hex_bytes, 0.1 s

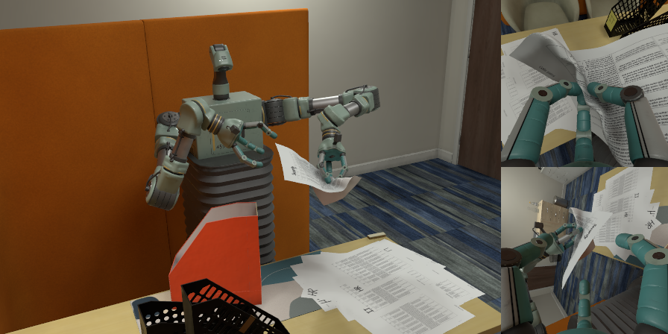R 20 467 1424, 85 52 -2, -52 85 12, 95, tips 0 -56 147, 48 28 147, -48 28 147. L 236 597 1462, -9 69 -71, -80 -48 -37, 1, tips 0 13 143, 9 -5 143, 2 -1 144. Camera 928, -2 34 94, 100 4 0

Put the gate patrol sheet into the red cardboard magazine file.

7C286781183280F83457C8008207FD7E97F38068227EF805800800800800800800C21800800800800800800800800800
